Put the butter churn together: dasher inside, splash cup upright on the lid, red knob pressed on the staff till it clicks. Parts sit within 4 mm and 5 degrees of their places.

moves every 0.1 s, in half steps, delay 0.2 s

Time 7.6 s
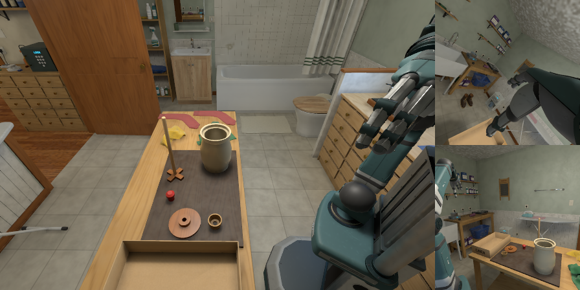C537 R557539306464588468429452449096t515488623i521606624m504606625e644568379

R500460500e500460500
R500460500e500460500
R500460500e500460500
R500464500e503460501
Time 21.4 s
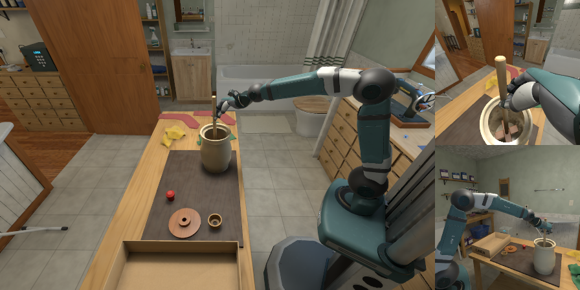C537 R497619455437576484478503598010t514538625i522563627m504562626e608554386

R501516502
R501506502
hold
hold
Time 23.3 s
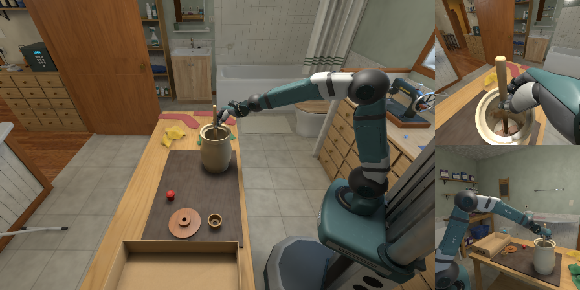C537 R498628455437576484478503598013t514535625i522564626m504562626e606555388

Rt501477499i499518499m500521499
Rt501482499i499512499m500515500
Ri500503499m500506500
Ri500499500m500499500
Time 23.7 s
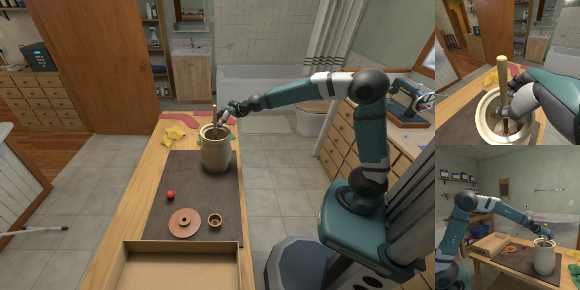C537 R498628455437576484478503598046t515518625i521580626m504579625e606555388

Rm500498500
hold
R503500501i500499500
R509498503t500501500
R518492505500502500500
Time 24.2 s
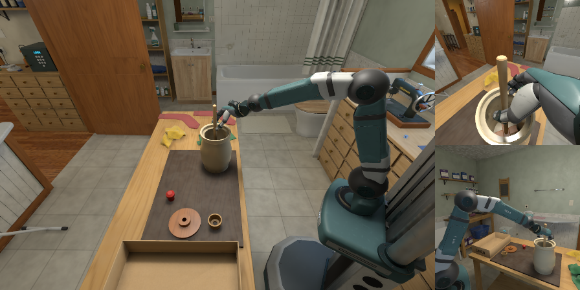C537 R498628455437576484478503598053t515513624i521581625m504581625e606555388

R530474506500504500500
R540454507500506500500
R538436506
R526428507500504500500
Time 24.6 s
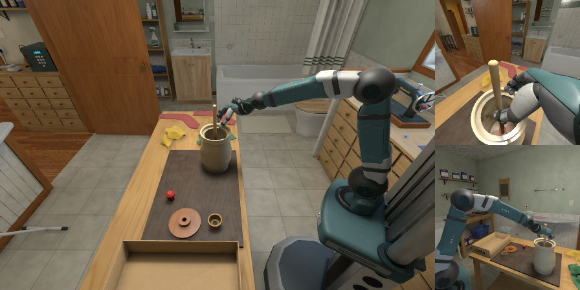C537 R504623456436576486481503598052t515513624i521580625m504581625e611553385

R512446504
R506470501
R503488501
hold
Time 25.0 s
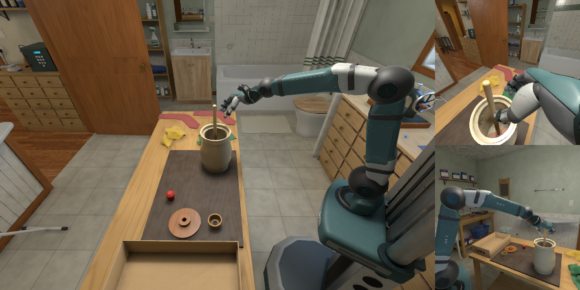C537 R508612457436576487483503598052t515513624i521580625m504581625e616552383

hold
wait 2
R503504493500498500500t500489500i500511500m500511500
R504510481502496499500
R506522455502492499500
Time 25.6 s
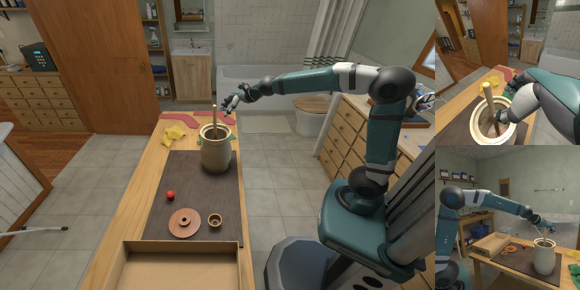C537 R508611457436576487483503598052t515513624i521580625m504581625e616551382

R505534432502486496500
R497544416503482493500
R487550408503478493500
R475552404504474492500
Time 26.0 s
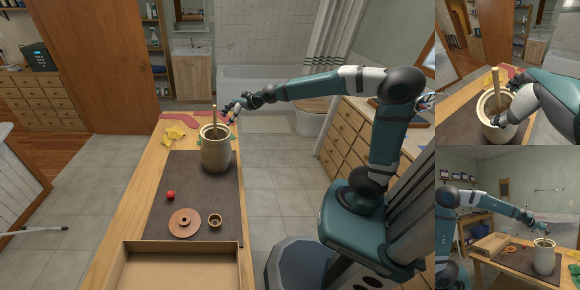C537 R509617445439578484475501597073t515503624i521591625m504591625e619551379

R464554406504472492500
R455554410504472492500
R446552411506472494500
R441550414507472493500
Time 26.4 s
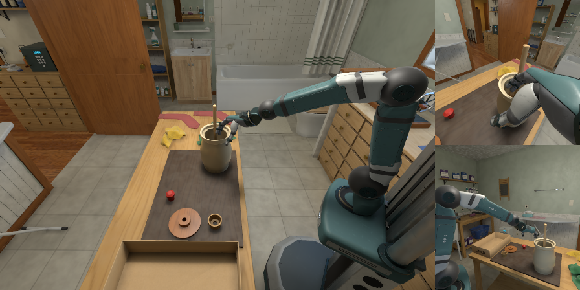C537 R504629426448582476457500590074t515502624i521591625m504592625e618550377

R438550417507472493500
R438552417507472493500
R438552417507472493500
R439552418508472494500
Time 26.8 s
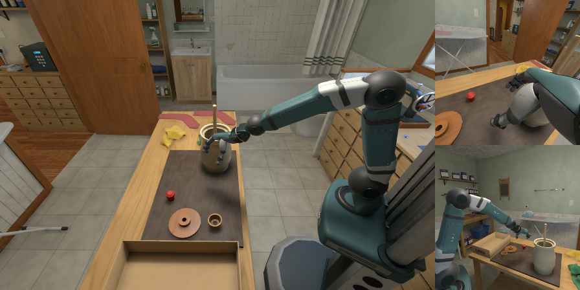C537 R490641405460586469437498577074t515502624i521591625m504592625e605554378

R441554419507474496500
R444560419507476496500
R446566423507478496500
R449570426505480497500
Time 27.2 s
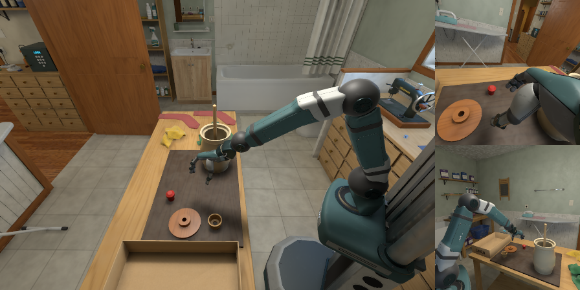C537 R480652390469589468424497565074t515502624i521591625m504592625e594558377

R452574431506482498500
R460576443504484499500
R470572458504488499500
R485552477
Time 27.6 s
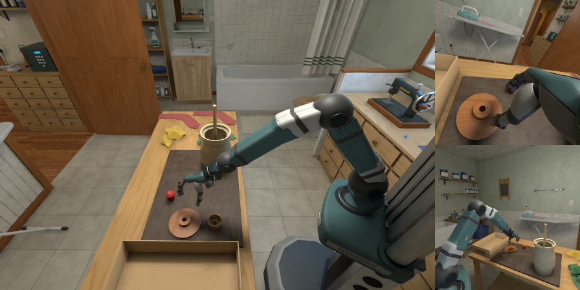C537 R469668375477592468415497552074t515502624i521591625m504592625e579567375

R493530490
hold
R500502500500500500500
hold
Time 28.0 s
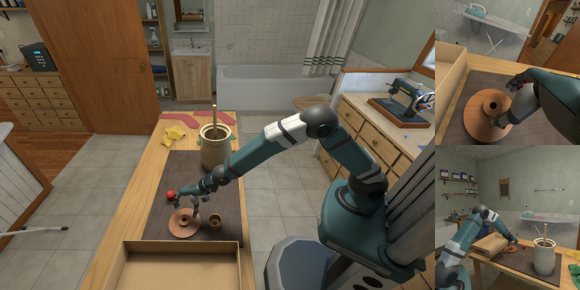C537 R466678371478592468413496549074t515502624i521591625m504592625e571574373

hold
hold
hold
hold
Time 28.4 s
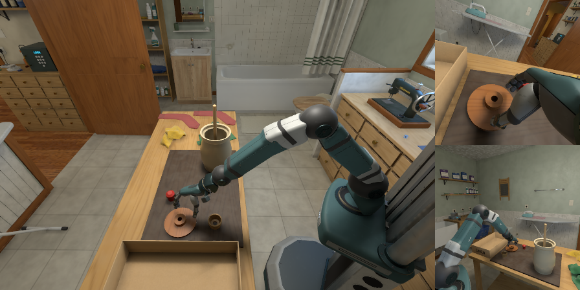C537 R466678371478592468413496549074t515502624i521591625m504592625e571574373

hold
R491498501
R482498502498502501500
R479498504
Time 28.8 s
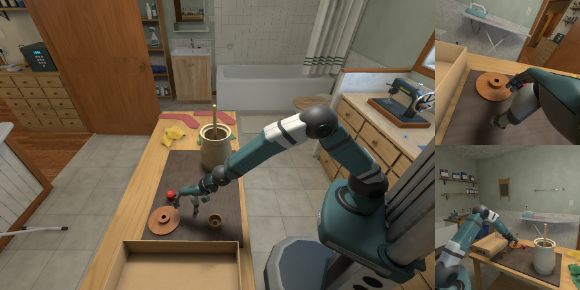C537 R466678371478592468413496549074t515502624i521591625m504592625e571574373

R481498503
R489498502
hold
hold
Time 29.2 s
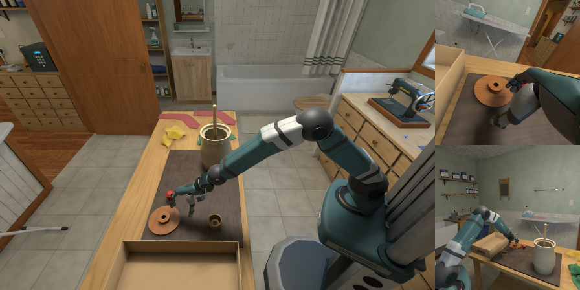C537 R462677371478592468413497549074t515502624i521591625m504592625e569576373

R500500500
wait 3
R494498502
R485496503
R466494506
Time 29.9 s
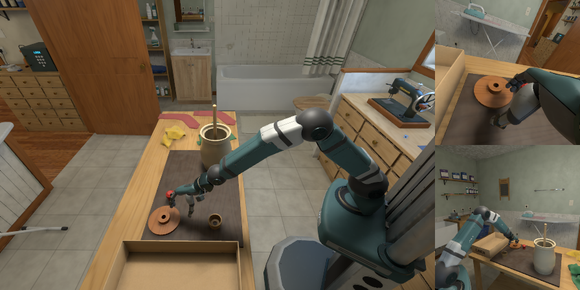C537 R461677371478592468413496549074t515502624i521591625m504592625e569577373

R446494509
R435500510
R439506509500500500500
R458506506
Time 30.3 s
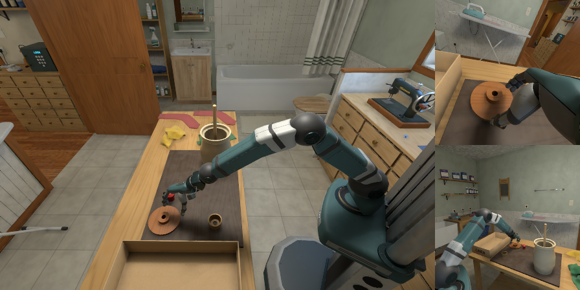C537 R452676372478592468413497550074t515502624i521591625m504592625e565581374

R481504503
R494500502
R498500501
hold
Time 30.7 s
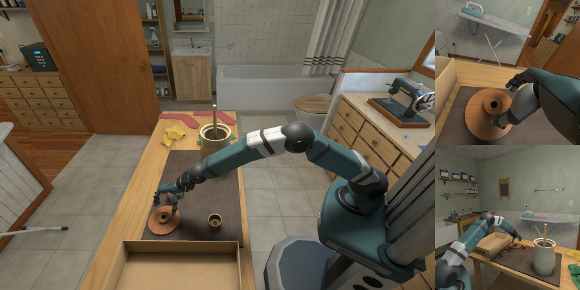C537 R444677373478592468413496550074t515502624i521591625m504592625e560589374

hold
hold
R496508493t500505500i500495500m500495500
R491520487500498500500
R490534481t500505500i500495500m500495500
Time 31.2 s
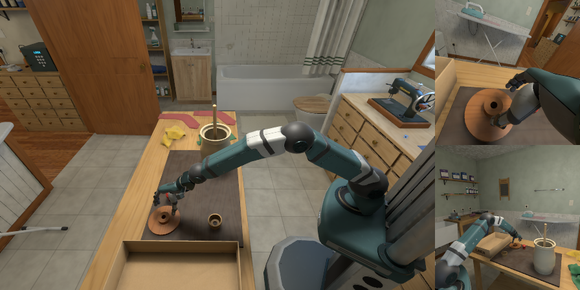C537 R444677373478592468413496550074t515502624i521591625m504592625e560589374

R490542481500498500500t500505500i500495500m500495500
R495540489500498500500t500505500m500495500
R498528497m500499500
R500514500t500502500m500498500
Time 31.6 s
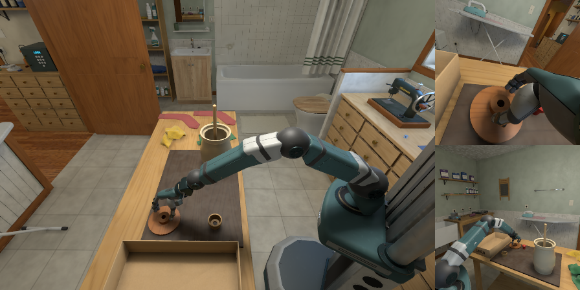C537 R442685369479592467412497548061t515509624i521584625m504585625e556595373

Rt500505500i500496500m500498500
Rt499500500i500499500m500499500
Rt500499500m500499500
Rt500498500i500502500
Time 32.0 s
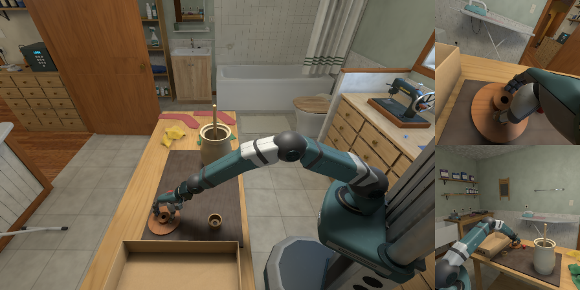C537 R442688369479592467412497548054t515513624i521581625m504583625e555596373

Rt500505500i500495500m500495500
Rt500505500i500495500
Rt500505500i500495500m500495500
Rt500499500i500495500m500495500
Ri500495500m500495500
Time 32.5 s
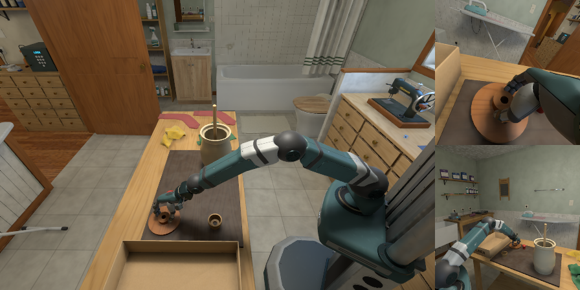C537 R442688369479592467412497548048t515515625i521577625m504578625e555596373

Ri500499500m500495500
Ri500501500m500495500
Rm500495500
Rt500504500i500497500m500499500
Rt501511499i500493499m500498499
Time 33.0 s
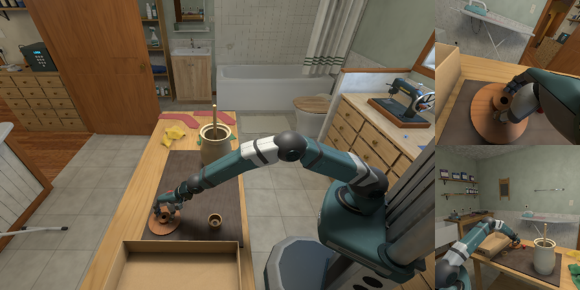C537 R442688369479592467412496548047t515512625i521575626m504573626e555596373

Rt501517498i500489498m500497498
Rt501518497i500490498m500495498
R500498500t501518497i499489498m500493498
R500492500
R501480502
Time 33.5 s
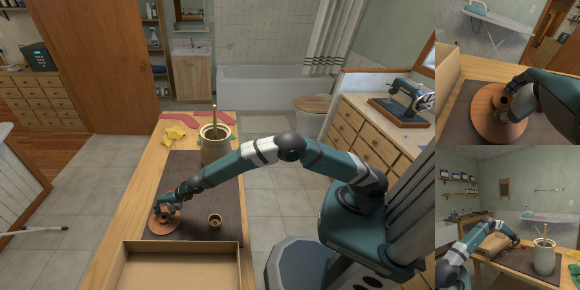C537 R442688369479592467412497548043t515515624i521573625m504573625e555596373

R507454507i500489498
R515428516500502500500
R524410525500504500500
R531406532500506500500
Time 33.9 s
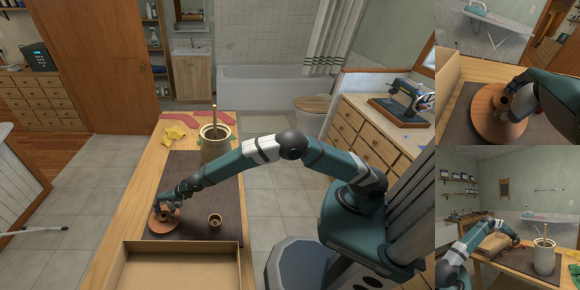C537 R443681370478592468412496548042t515515624i521573625m504572625e559590373

R534406540500506500500
R534408545500508500500
R533412550500508500500
R534414554499510498500
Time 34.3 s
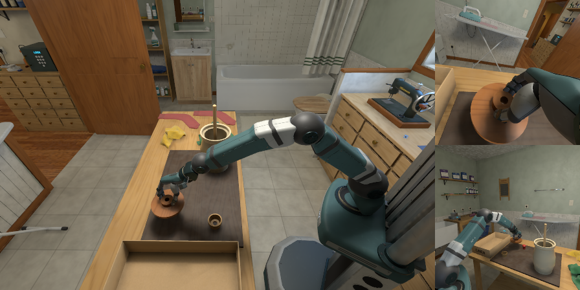C537 R449664377477592468414496551042t515515624i521573625m504572625e567579375

R534418559499510498500
R535420563500510500500
R533422564500510500500
R532422567500512500500
